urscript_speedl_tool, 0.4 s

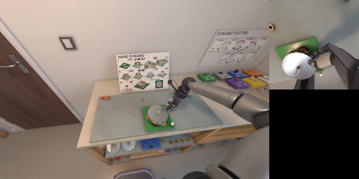R 193 481 328, -75 48 -45, 42 87 25, 4, tips 13 30 104, 19 46 106, 5 47 105, -9 36 47. Base. Camera 544, 0 69 72, 100 0 0

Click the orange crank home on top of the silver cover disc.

speedl(in_tool([0.000, 0.005, -0.032, -0.67, 0.01, 0.00]), a=5)
rq_move(244)
set_thumb([0.000, 0.000, 0.000])
set_index([0.000, 0.002, 0.000])
set_middle([0.000, 0.002, 0.000])
set_ring([0.000, 0.000, 0.000])
set_base([0.000, 0.000, 0.000])
